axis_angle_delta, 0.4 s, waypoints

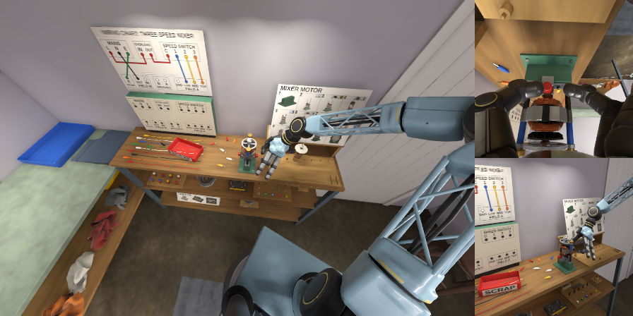R 529 401 92, -22 48 -85, -92 -40 1, 29, tips 0 -28 158, 30 125 157, 0 25 160, -30 125 157. Camera 14 242 806, 50 31 -81, 53 -85 0

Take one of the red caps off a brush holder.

position: -0.2 3.0 -1.4; rotation: -0.03 0.12 0.99 0.5; gripper: 2.9; thumb: 0.0 0.0 0.0; index: 0.0 0.0 0.0; middle: 0.0 0.0 0.0; ring: 0.0 0.0 0.0
